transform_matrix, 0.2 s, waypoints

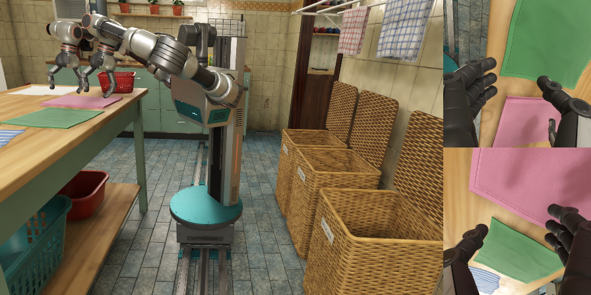R 632 -167 939, 21 8 -97, -97 16 -20, 81, tips 0 -51 145, 23 49 147, 0 48 146, -23 48 146. L 552 41 952, 30 -4 -95, 85 -44 28, 56, tips 0 38 145, 23 -36 146, 0 -36 147, -23 -36 147. Base. Camera 808 1225 1151, -56 -75 -35, -81 58 4
right matrix: -0.137 -0.967 0.214 0.632 -0.984 0.157 0.080 -0.167 -0.111 -0.200 -0.974 0.939; gripper: 0.081; thumb: 0.000 -0.051 0.145; index: 0.023 0.049 0.147; middle: 0.000 0.048 0.146; ring: -0.023 0.048 0.146
left matrix: 0.427 0.855 0.295 0.552 0.899 -0.437 -0.035 0.041 0.099 0.280 -0.955 0.952; gripper: 0.056; thumb: 0.000 0.038 0.145; index: 0.023 -0.036 0.146; middle: 0.000 -0.036 0.147; ring: -0.023 -0.036 0.147
base: 0.000 0.000 0.000

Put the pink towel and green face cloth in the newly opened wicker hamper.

right matrix: -0.092 -0.987 0.132 0.595 -0.994 0.100 0.051 -0.178 -0.063 -0.127 -0.990 0.933; gripper: 0.062; thumb: 0.000 -0.041 0.145; index: 0.023 0.038 0.147; middle: 0.000 0.039 0.146; ring: -0.023 0.039 0.146
left matrix: 0.460 0.868 0.187 0.596 0.885 -0.465 -0.019 0.040 0.070 0.174 -0.982 0.947; gripper: 0.057; index: 0.023 -0.037 0.146; middle: 0.000 -0.037 0.147; ring: -0.023 -0.037 0.147
